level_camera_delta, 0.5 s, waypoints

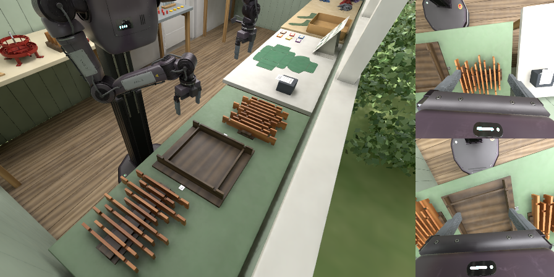R -58 608 767, 0 100 0, 69 0 72, 110. L 219 504 1112, 0 100 0, 69 0 72, 110. Base. Camera 850, 4 73 68, 100 -5 0

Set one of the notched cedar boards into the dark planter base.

R502501499500500500500 L502501498500500500500 B593521476
